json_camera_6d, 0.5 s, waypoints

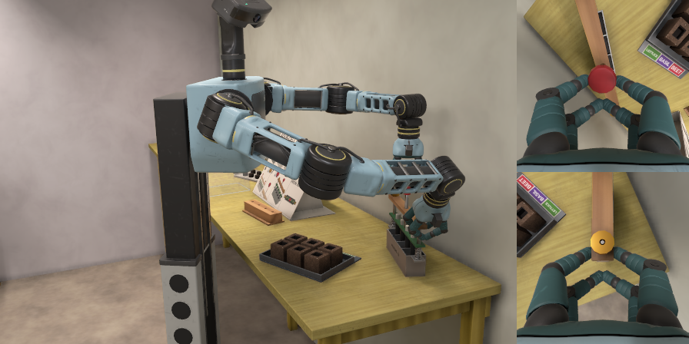R 423 153 1282, 3 66 75, 100 -4 0, 21, tips 18 -19 130, 19 18 130, -19 5 125, -19 -5 125. L 425 32 1423, 4 97 25, -96 -3 27, 29, tips 18 22 130, 19 -24 131, -19 -5 125, -19 5 125. Base. Camera 622, -4 -97 -24
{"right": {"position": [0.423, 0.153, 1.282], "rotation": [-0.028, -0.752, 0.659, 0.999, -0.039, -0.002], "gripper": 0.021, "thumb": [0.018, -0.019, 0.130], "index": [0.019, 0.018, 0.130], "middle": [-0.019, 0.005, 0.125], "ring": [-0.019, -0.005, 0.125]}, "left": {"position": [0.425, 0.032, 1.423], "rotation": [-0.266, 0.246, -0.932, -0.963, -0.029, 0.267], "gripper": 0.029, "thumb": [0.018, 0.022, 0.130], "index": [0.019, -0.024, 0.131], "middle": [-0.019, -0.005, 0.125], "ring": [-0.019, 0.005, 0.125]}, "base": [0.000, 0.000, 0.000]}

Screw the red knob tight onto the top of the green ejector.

{"right": {"position": [0.423, 0.153, 1.283], "rotation": [-0.028, -0.752, 0.658, 0.999, -0.043, -0.007], "gripper": 0.006, "thumb": [0.018, 0.012, 0.115], "index": [0.021, -0.027, 0.094], "middle": [-0.019, -0.024, 0.102], "ring": [-0.019, 0.024, 0.102]}, "left": {"position": [0.433, 0.033, 1.417], "rotation": [-0.728, 0.192, -0.658, -0.685, -0.152, 0.713], "gripper": 0.015, "thumb": [0.019, -0.011, 0.114], "index": [0.019, 0.025, 0.098], "middle": [-0.019, 0.022, 0.104], "ring": [-0.019, -0.023, 0.104]}, "base": [0.000, 0.000, 0.000]}
